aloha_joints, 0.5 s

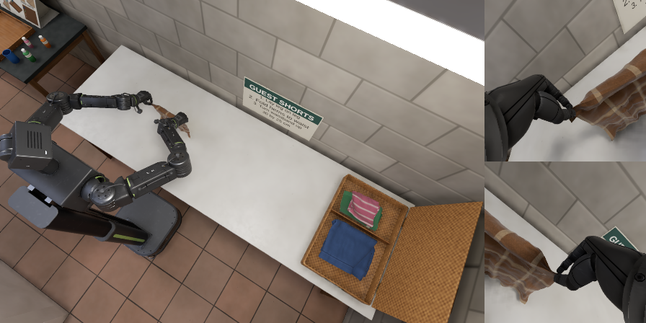R joints 79 30 -109 91 24 -55 94, 614 -100 222, 20 3 -98, 98 0 20, 2, tips 13 22 104, 16 34 102, 5 38 53, -8 36 47, -18 35 43. L joints 58 37 -79 93 18 -57 72, 615 130 224, 21 -4 -98, -98 0 -21, 0, tips 14 -28 105, 15 -40 104, 5 -38 53, -9 -36 47, -18 -35 42. Torso joints 900. Base. Camera 147 -751 1583, 30 16 -94, 53 -85 3
[1.008, 0.648, -1.373, 1.625, 0.320, -1.000, 1.263, 0.00, 0.014, -0.028, 0.105, 0.015, -0.040, 0.104, 0.005, -0.038, 0.053, -0.009, -0.036, 0.047, -0.018, -0.035, 0.042, 1.376, 0.531, -1.894, 1.591, 0.413, -0.954, 1.649, 0.02, 0.013, 0.022, 0.104, 0.016, 0.034, 0.102, 0.005, 0.038, 0.053, -0.008, 0.036, 0.047, -0.018, 0.035, 0.043, 0.900, 0.000, 0.000, 0.000]

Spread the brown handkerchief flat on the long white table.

[0.871, 0.674, -1.388, 1.685, 0.150, -0.993, 1.372, 0.00, 0.014, -0.046, 0.098, 0.017, -0.025, 0.097, 0.005, -0.038, 0.053, -0.009, -0.036, 0.047, -0.018, -0.035, 0.042, 1.248, 0.551, -1.904, 1.649, 0.234, -1.002, 1.760, 0.00, 0.014, 0.036, 0.100, 0.017, 0.024, 0.097, 0.005, 0.038, 0.053, -0.008, 0.036, 0.047, -0.018, 0.035, 0.043, 0.900, 0.000, 0.000, 0.000]
